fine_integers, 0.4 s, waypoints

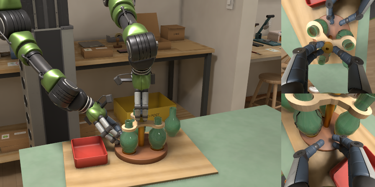R 571 28 45, 67 42 -61, 67 -70 25, 20, tips 0 -19 145, 12 18 147, -12 18 146. L 623 79 135, 10 -5 -99, -84 53 -11, 20, tips 0 19 145, 12 -18 146, -12 -18 146. Base. Camera 1417 -418 561, -79 49 -35, 53 85 1
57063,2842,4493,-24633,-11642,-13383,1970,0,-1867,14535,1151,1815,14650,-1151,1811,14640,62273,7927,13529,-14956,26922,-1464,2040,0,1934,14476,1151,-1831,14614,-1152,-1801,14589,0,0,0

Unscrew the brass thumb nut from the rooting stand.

56887,2771,3835,-24738,-11726,-13290,2721,0,-2611,14770,1152,1845,14679,-1151,1845,14679,62261,7708,13541,-25917,16173,-888,568,0,499,13916,1152,-680,14228,-1151,-840,14246,2,-11,-1
